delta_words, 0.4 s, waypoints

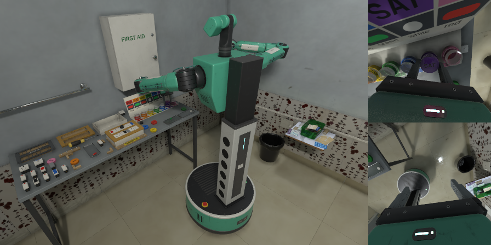R 367 530 1669, 0 100 0, 87 0 49, 110. L -178 792 1650, 1 100 -1, 96 -1 29, 47. Base. Camera 1605, -2 53 85, 100 3 0

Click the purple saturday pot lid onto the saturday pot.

R right 0 L down 12 near 1 tipaway 0 close 9 B500500500
